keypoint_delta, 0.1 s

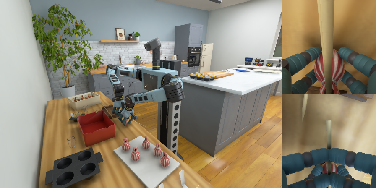R -169 488 935, 1 100 -1, 70 0 71, 0, tips 19 -5 109, 19 6 109, -19 6 109, -19 -5 108. L -127 516 895, -25 92 28, -71 2 -70, 23, tips 19 20 130, 19 -19 130, -19 -21 131, -19 21 131. Base. Camera 540, -1 32 95, 100 2 0

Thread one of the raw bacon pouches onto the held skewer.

R501501500t500509492i500486487m500486488r500514485 L490501510505498513484499493t500499500i500502499m500503499r500497499 B500500500
